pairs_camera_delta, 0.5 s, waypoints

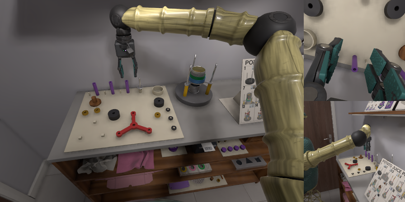R -114 -142 678, 1 76 65, -99 9 -9, 51. Base. Head -3 41. Camera 526, 0 -75 -66

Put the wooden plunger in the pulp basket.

position x=-141 y=+44 z=+12 rotation rx=+0.0 ry=-0.3 rz=+0.4 grip=-8 | base forward=+0 left=+0 turn_left=+0.0
